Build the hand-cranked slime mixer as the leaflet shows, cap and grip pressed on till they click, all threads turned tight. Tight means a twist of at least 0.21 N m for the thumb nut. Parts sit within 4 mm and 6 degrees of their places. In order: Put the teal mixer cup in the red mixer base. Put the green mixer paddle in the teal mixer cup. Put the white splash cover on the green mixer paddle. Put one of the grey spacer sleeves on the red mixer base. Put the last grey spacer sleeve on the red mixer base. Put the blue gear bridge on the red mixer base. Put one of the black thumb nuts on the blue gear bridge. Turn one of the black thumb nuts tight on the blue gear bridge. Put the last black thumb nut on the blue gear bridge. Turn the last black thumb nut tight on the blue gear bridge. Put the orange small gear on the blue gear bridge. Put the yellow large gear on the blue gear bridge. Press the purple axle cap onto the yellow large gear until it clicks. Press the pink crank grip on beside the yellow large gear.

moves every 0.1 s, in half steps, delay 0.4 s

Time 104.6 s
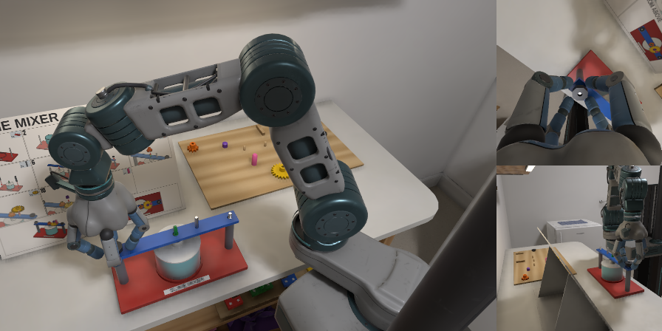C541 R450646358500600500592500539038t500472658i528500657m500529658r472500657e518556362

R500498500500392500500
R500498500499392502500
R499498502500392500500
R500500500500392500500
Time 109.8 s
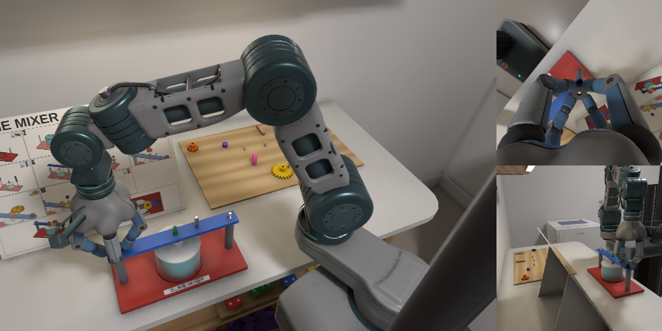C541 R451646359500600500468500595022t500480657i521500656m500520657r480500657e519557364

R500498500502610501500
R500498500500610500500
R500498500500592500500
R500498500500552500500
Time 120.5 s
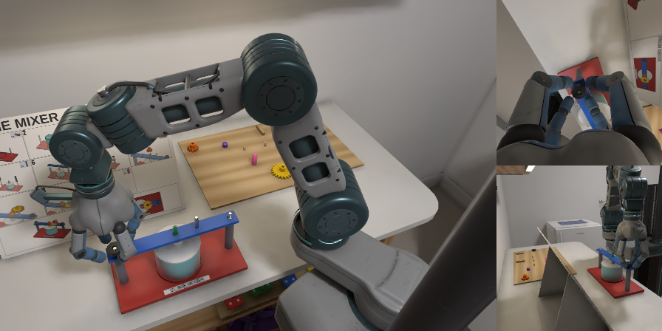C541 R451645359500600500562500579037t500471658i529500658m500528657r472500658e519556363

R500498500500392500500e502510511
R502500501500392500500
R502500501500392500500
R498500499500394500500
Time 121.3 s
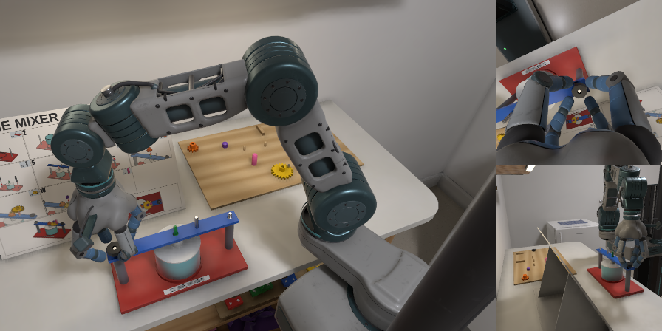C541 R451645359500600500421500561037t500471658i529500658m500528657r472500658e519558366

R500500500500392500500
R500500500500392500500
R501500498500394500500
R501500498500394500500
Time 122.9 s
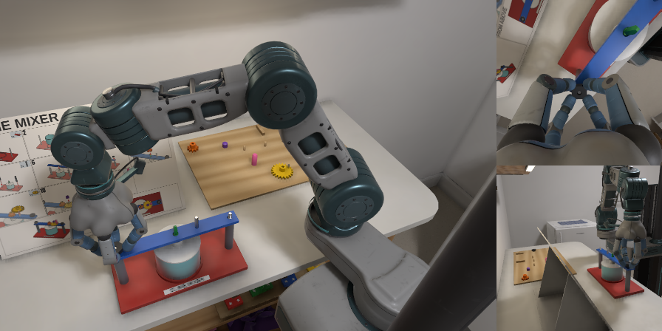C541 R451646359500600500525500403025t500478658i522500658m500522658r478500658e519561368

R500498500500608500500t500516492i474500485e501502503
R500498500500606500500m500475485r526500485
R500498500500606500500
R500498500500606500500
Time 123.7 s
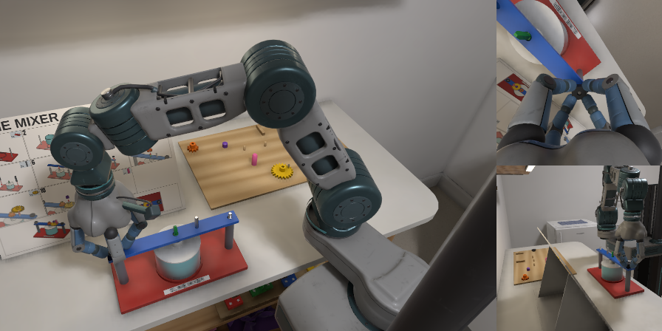C541 R451646359500600500408500461022t500480656i521500657m500520656r480500657e519560367

R500498500499554502500
R500498500500552500500
R500498500500552500500
R500498500500552500500
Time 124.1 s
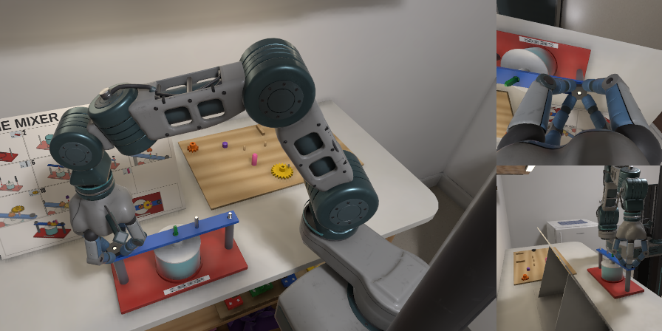C541 R451646359500600500403500523022t500480656i521500657m500520656r480500657e519559366

R500498500500552500500
R500498500500552500500
R500498500500552500500
R500498500500554500500
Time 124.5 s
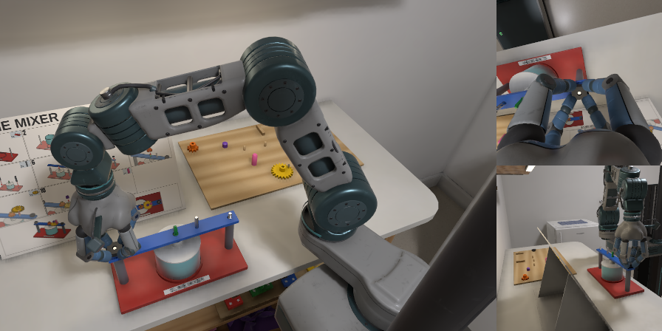C541 R451646359500600500419500558022t500480656i521500657m500520656r480500657e519558366

R500498500500554500500
R500498500500552500500
R500498500500552500500
R500498500500552500500
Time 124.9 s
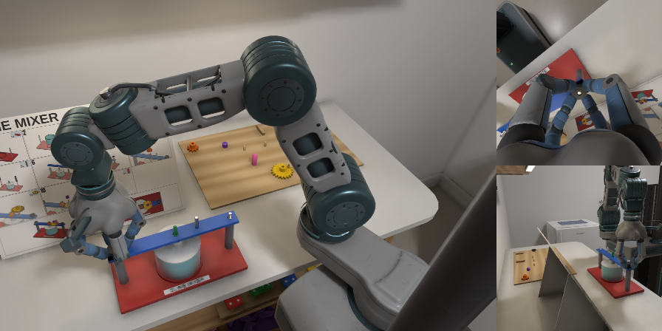C541 R451646359500600500446500584022t500480656i521500657m500520656r480500657e519558365

R500498500500554500500
R500498500500554500500
R500498500500554500500
R500498500500552500500
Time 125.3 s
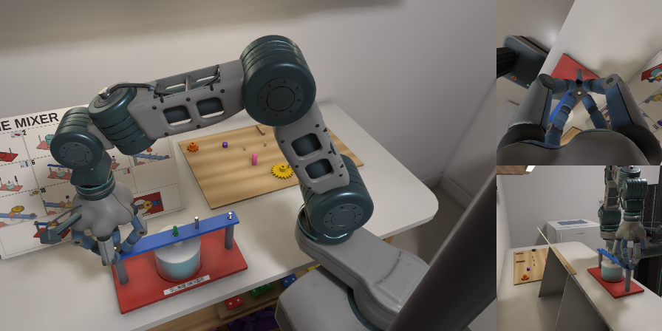C541 R451646359500600500482500598022t500480656i521500657m500520656r480500657e518557365

R500498500500552500500
R500500500500488500500
hold
hold
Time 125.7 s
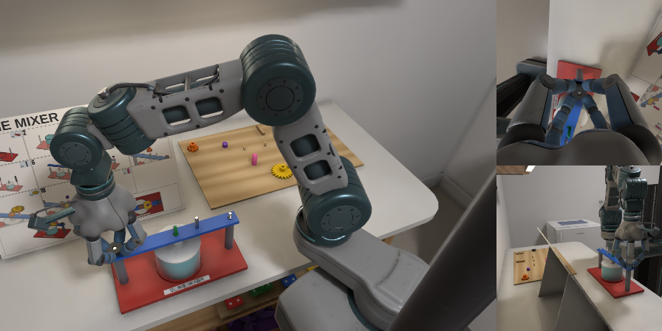C541 R451646359500600500520500598022t500480656i521500657m500520656r480500657e518557364

hold
hold
Rt500510495i482500491m500483491r518500491
Rt500502499i496500498m500496498r504500498
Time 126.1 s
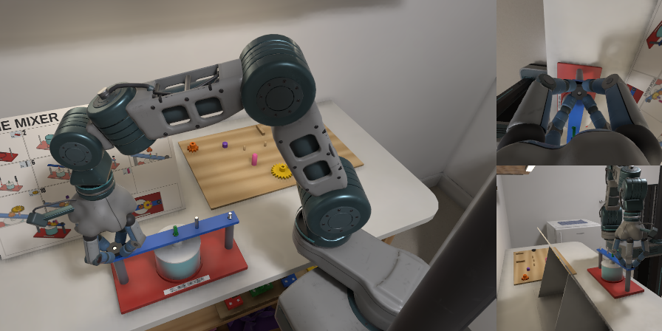C541 R451646359500600500524500597021t500480656i521500657m500520656r480500657e518557364

Rt500498500i502500500m500502500r498500500
Rt500497500i504500500m500503500r497500500
Rt500494500i506500500m500506500r493500500
Rt500493500i507500500m500507500r492500500
Rt500495500i505500500r495500500
Rt500498501
R500494500
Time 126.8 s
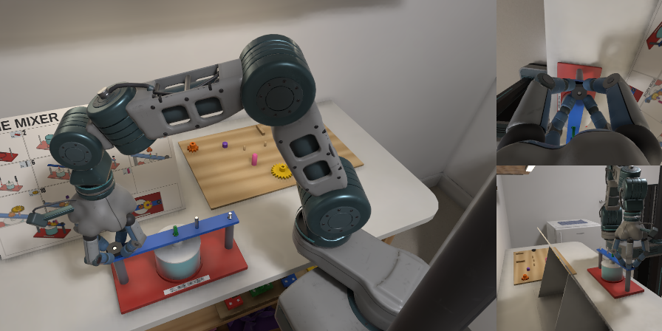C541 R451646358500600500524500597027t500477656i523500657m500523657r477500657e518557364

R500478500
R507462504500498500500t500498500i502500500m500502500r498500500
R518450519500490500500
R534448539500480500500
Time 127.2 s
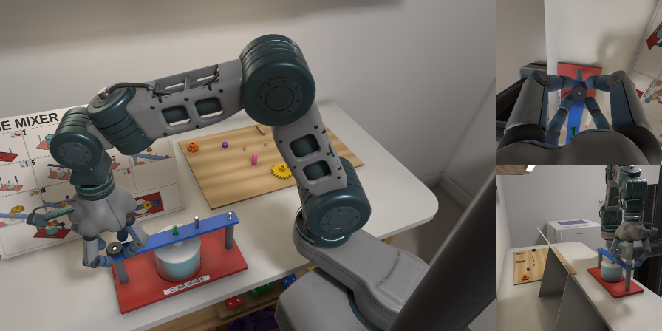C541 R451646358500600500524500597040t500471657i529500657m500529657r471500657e518557364

R556462561500468500500
R571480575500460500500
R578492582500458500500
R577500584499456497500
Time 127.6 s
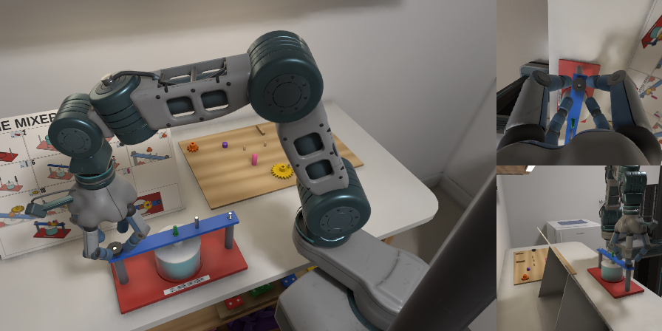C541 R452639360500600500521500598043t500469657i531500657m500531657r470500657e522555365

R577508584499456497500
R577512584500456500500
R578514582500458500500
R578514582501458498500
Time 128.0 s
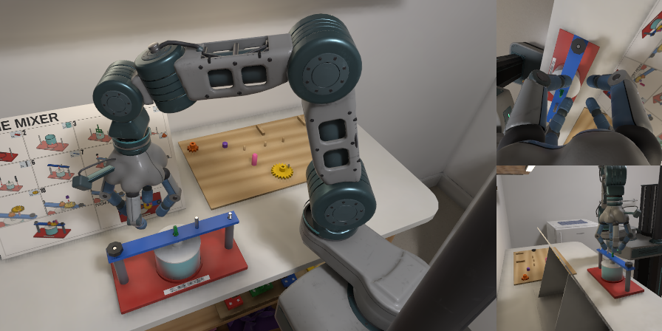C541 R465634375499600500494500600044t500469657i531500657m500531657r469500657e536551372

R576518581501456498500
R576518581501456498500
R576520581500458500500
R575522583500458500500
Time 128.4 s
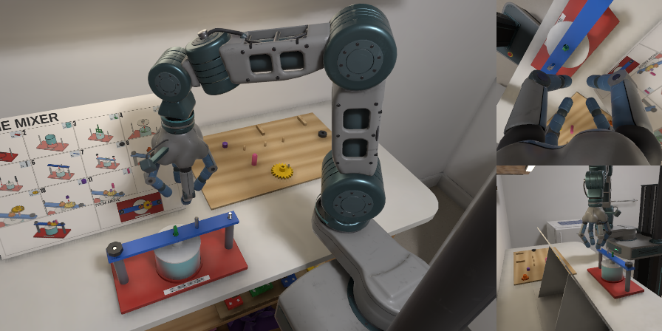C541 R482636392499600500463500593044t500469657i531500657m500531657r469500657e550549379

R575522583500456500500
R576522581501456498500
R576524581501458498500
R576524581500458500500
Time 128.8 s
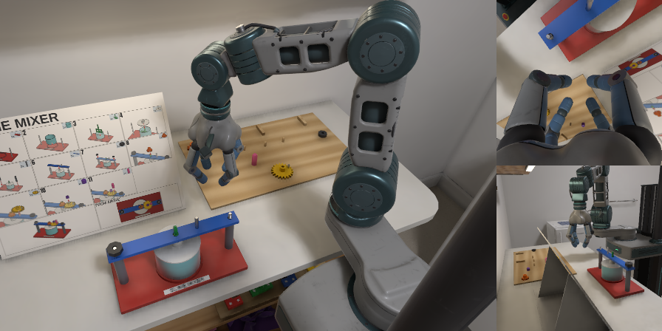C541 R498640409500600500436500577044t500469657i531500657m500532657r469500657e560549383

R575524583502456501500
R574524580502456501500
R574524580503458499500
R574524580501458498500
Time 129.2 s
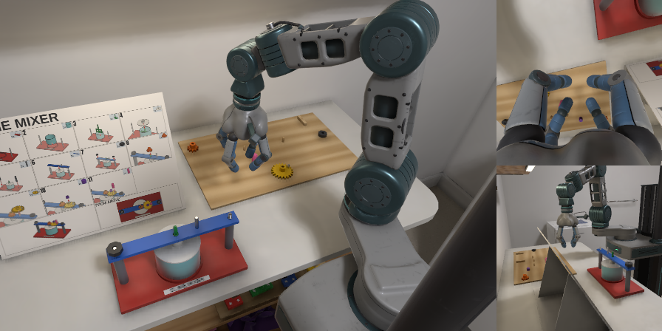C541 R514645426500600499415500553044t500469657i531500657m500532657r469500657e567550389

R576526581501458498500
R575526583502456501500
R575524583502456501500
R574524580503458499500
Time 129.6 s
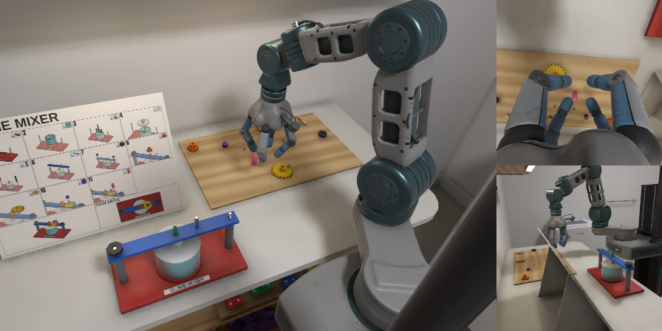C541 R530650443500600500403500524044t500469657i531500657m500532657r469500657e572551396

R574526580501458498500
R574526580500458500500
R576526581502456501500
R574524580503458499500e535542549
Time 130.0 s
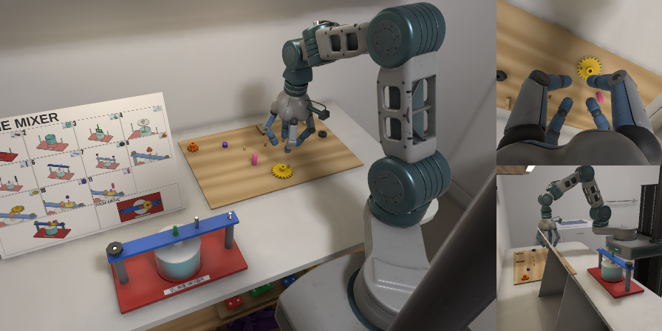C541 R546656461499600499400499493044t500469657i531500657m500532657r469500657e577555406

R571524578503458499500
R567524573502462501500
R555522562502468501500
R541518546503476499500
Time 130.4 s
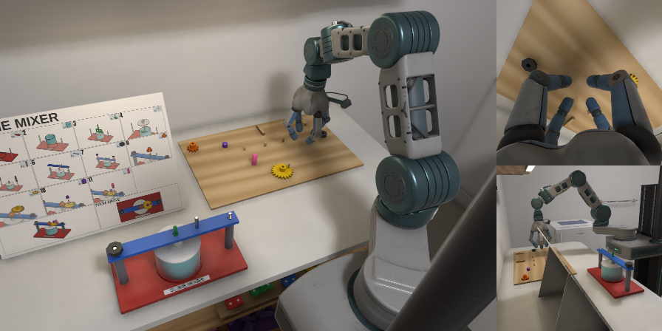C541 R562661478500600499407499462044t500469657i531500657m500532657r469500657e582562418

R523514527503484499500
R510512514
hold
hold
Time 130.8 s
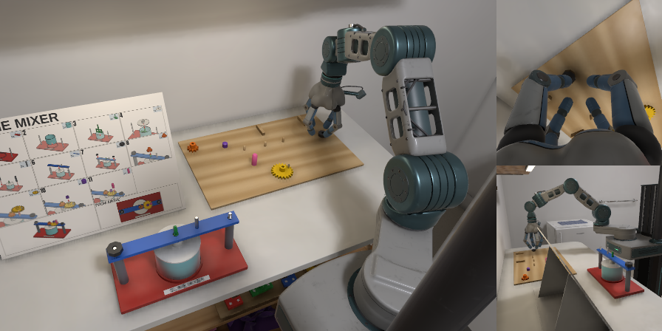C541 R576666493499600499421499439044t500469657i531500657m500532657r469500657e588572428

hold
hold
hold
hold
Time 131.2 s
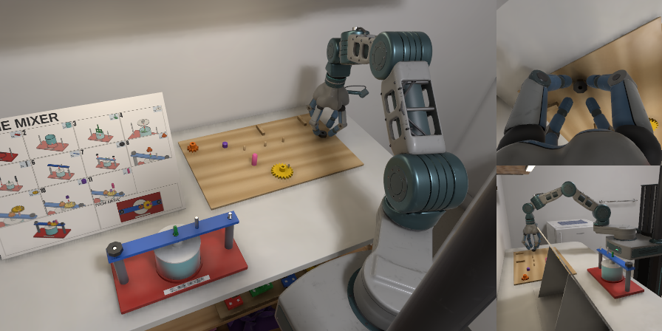C541 R579669497500600499426499433044t500469657i531500657m500532657r469500657e589576431

R500500500500498500500
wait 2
R501512498
R503524495500498500500
R502526494
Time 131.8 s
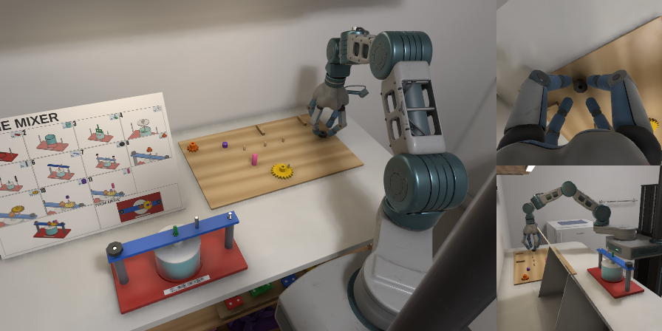C541 R579669497500600500426500433044t500469657i531500657m500532657r469500657e589575431

R499518497
R500510500
R500504500
R500500500
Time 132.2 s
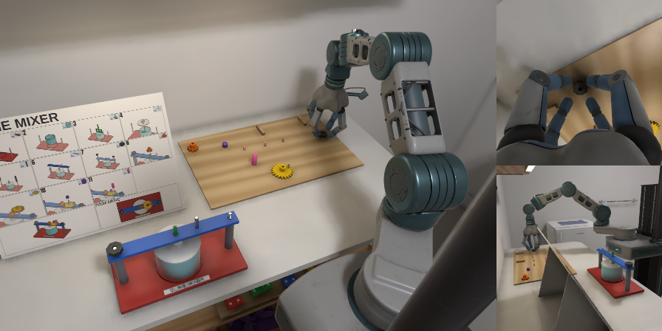C541 R580671496500600500426500432044t500469657i531500657m500532657r469500657e590576431

Rt500505500i495500500m500495500r505500500
Rt500511500i489500500m500489500r511500500
Ri489500500
Rt500504499i494500498m500494498r507500498
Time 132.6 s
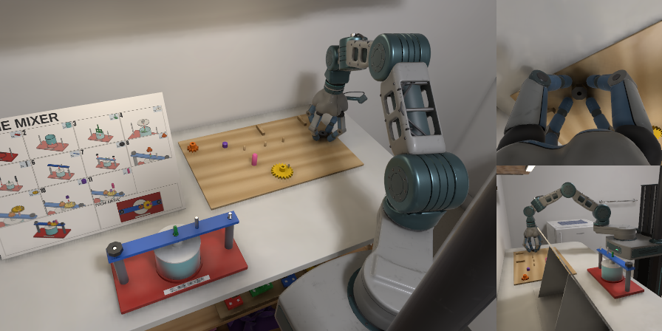C541 R580674496500600500427500432043t500469657i531500657m500532657r469500657e590577432

Rt500512494i481500491m500482491r519500491
Rt500519490i471500483m500472484r529500483
Ri473500484r527500484
Ri472500483m500473484r528500483
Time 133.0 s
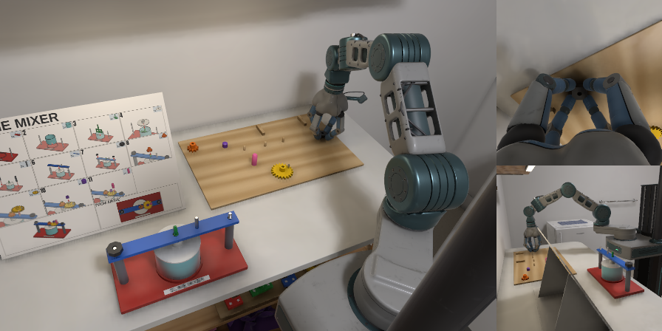C541 R580674496500600500427500432026t500478657i522500657m500523657r478500657e589577432

Rt500517491i473500484
Rr527500484
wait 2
R496478495500498500500
R490456486500492500500
R476440463500482500500
R461438439500470500500
R451442422500462500500
R444450413498458499500
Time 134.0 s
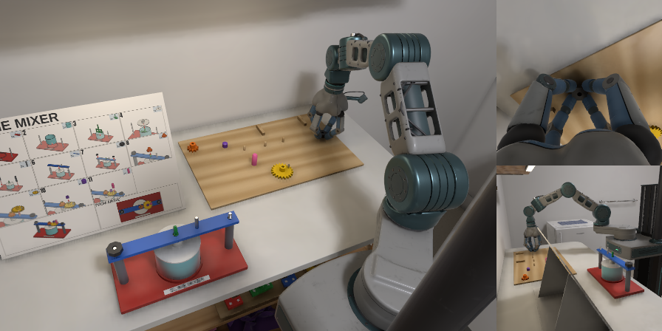C541 R579672496500600500427500432021t500480656i520500656m500521656r480500656e589576431

R442456410498454499500
R440460408498454499500
R442464407497454501500
R439468407497452501500
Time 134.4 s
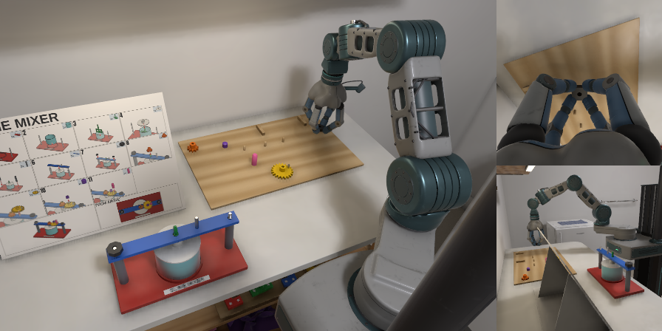C541 R572660485500600501442500419021t500480656i520500656m500521656r480500656e588565420

R437470406497452501500
R438470405498452499500
R438472405498452499500
R438472405497452501500
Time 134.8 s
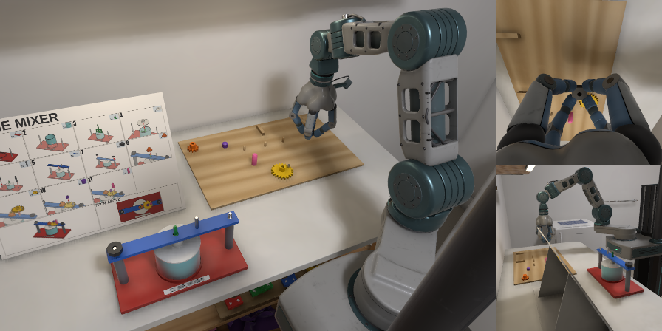C541 R560651466500600501471501404021t500480656i520500656m500521656r480500656e587556405

R435474405497452501500
R438476405498452499500
R436476403498452499500
R438478405497454501500
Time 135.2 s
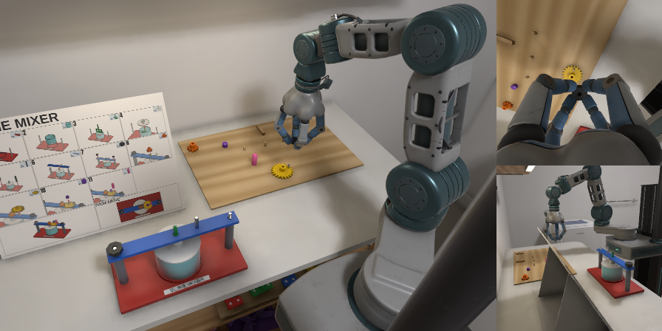C541 R547645446500600501506501400021t500480656i520500656m500521656r480500656e587551393

R437480406497452501500
R437482406497452501500
R436484403497452501500
R436488403498452499500
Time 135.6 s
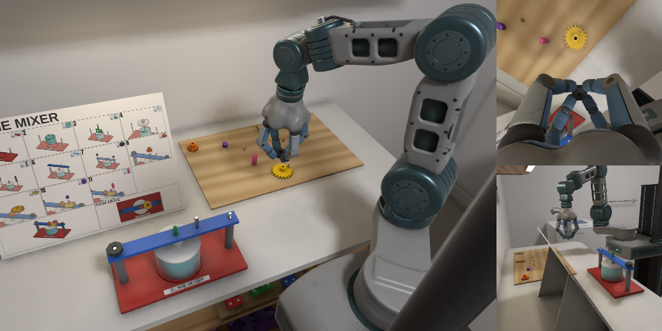C541 R534640426501600501540500408021t500480656i520500656m500521656r480500656e587549384

R438496405500452500500
R439504410499454502500
R449516424497462501500
R462528442497472501500
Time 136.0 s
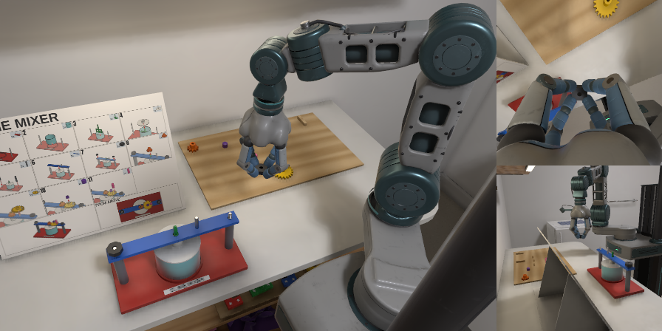C541 R520636406500600500569500427021t500480656i520500656m500521656r480500656e585548382

R479532467499484502500
R493528486
R499516497500498500500
hold
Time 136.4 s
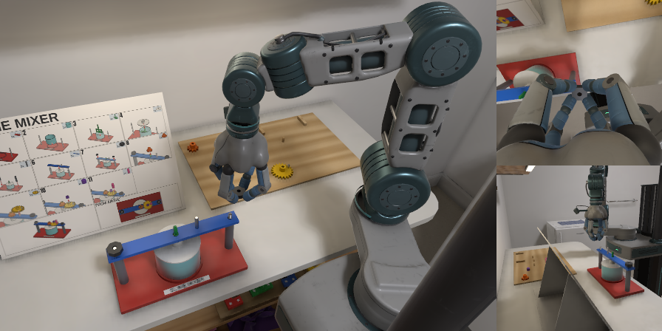C541 R508636387501600500588500453021t500480656i520500656m500521656r480500656e576548381

Rt500516491m500474485r527500483
hold
hold
hold
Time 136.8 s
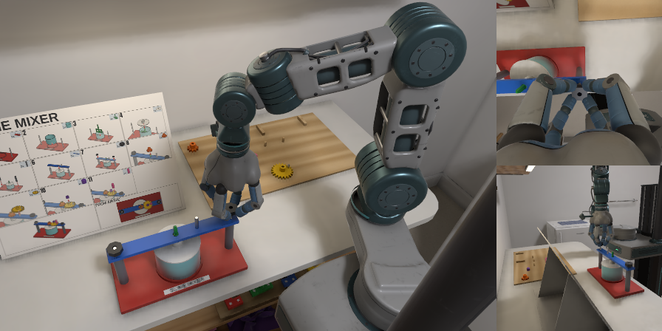C541 R505642382501600500592499460021t500480656i520500656m500521656r480500656e571549381

Rt500517492i472500483m500472484r528500483
R501502503
R501506503501500503500
R499510502
R500510500500500500500t500516491m501474484r527500483
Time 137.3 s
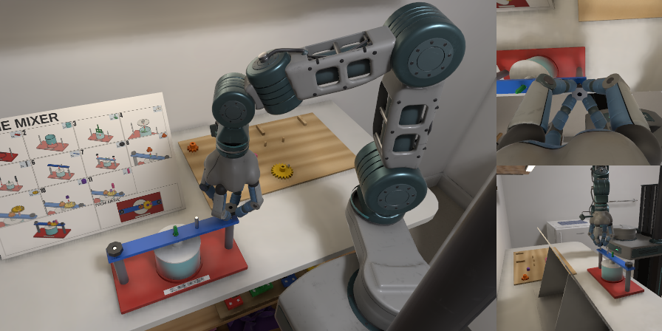C541 R505642382501600500592499460021t500480656i521500656m500521656r480500656e571549381

R500510500i473500484m501474485r527500484
R500510500
R500510500
R500508500
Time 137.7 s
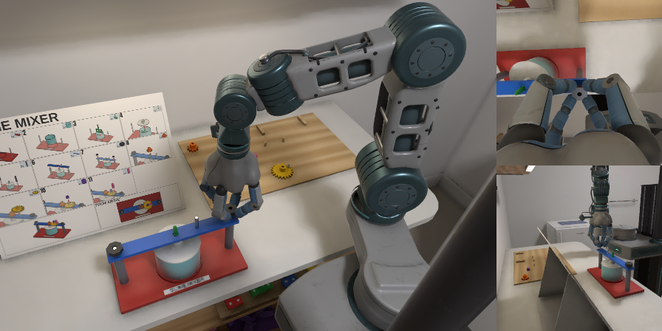C541 R505643383499600500592501460021t500480656i521500656m500521656r480500656e572549381

R500504500
hold
hold
R500502500500546500500
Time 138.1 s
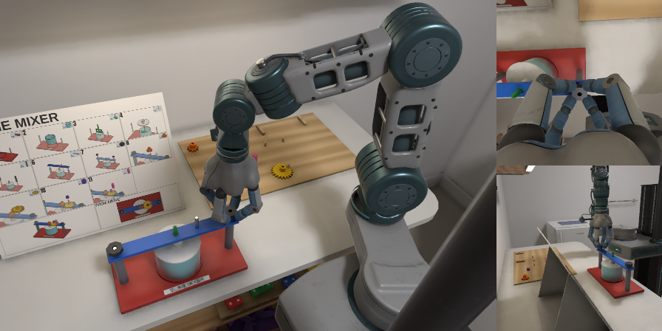C541 R505645383500600500592500460021t500480656i521500656m500521656r480500656e570549381

R500502500500590500500
R500502500500610500500
R500502500500612500500
R500502500500614500500
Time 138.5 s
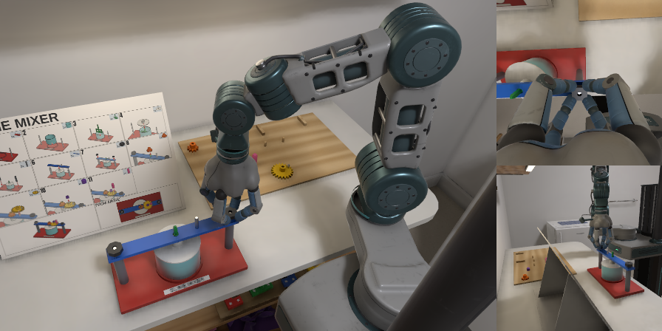C541 R505646383500600500590500457021t500480656i521500656m500521656r480500656e570549381

R500502500500614500500
R500502500500614500500e503504502
R500502500500612500500
R500502500500612500500
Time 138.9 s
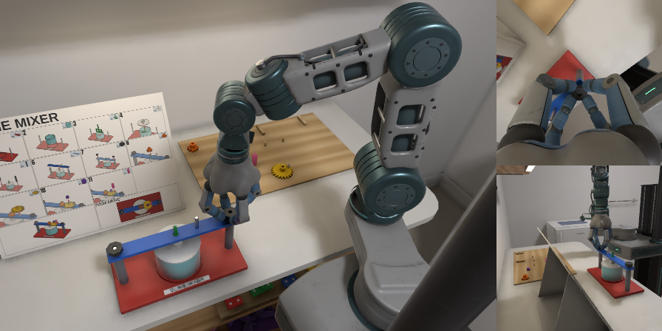C541 R505646383500600500534500406021t500480656i521500656m500521656r480500656e570549381

R500502500498612499500
R500502500500612500500
R500502500500612500500
R498502499500612500500
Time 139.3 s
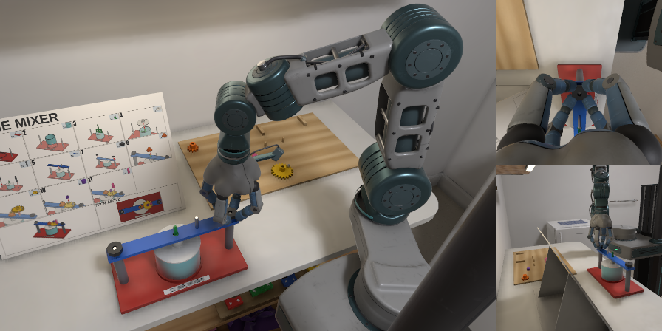C541 R505646383499600500454500411021t500480656i520500656m500521656r480500656e571549381

R498502499500612500500
R497502501500612500500
R497502501499612502500i472499483m501473484r528499483
R499502502499612502500
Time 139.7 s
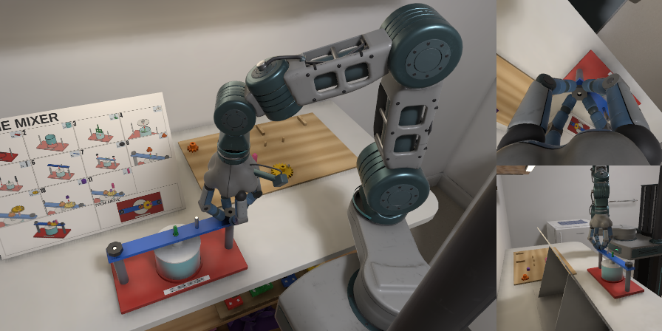C541 R506646383500600500404500472021t500480656i521500656m500521656r480500656e571549381

R499502502499610502500
R497502501500612500500
R497502501500612500500e499504502
R499502502500612500500
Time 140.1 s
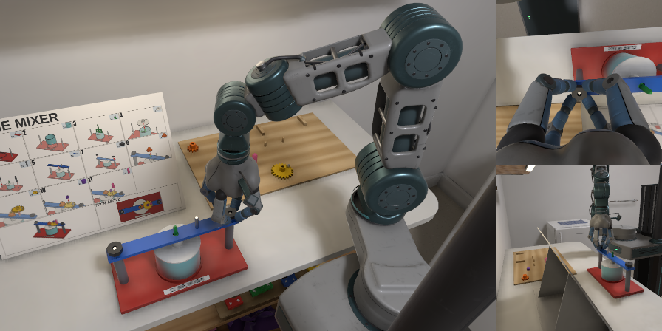C541 R506646383500600500414500551021t500480656i520500656m500521656r480500656e570549381

R499502502499612502500
R499502502499612502500
R499502502499612502500
R499502502500612500500
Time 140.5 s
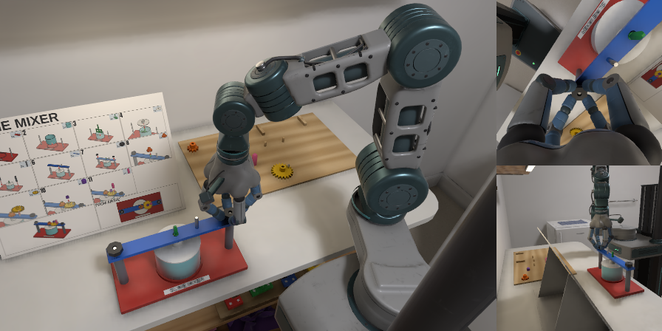C541 R506646383500600501477500597021t500480656i520500656m500521656r480500656e570549381

R499502502500612500500
R499502502500612500500
R499502502500604500500
R499502502500566500500
